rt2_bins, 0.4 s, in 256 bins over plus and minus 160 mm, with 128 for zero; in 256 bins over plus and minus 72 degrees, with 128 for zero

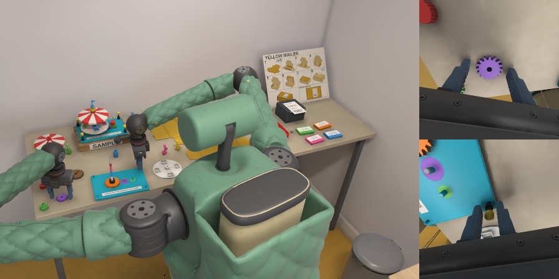R 636 -3 36, 0 -1 -100, 96 -29 0, 24. L 635 337 16, 0 0 -100, -55 -84 0, 62. Camera -625 568 1155, 65 -49 -58, -56 -83 6

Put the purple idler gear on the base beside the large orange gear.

0 113 84 145 126 128 129 200 128 128 126 128 128 128 248
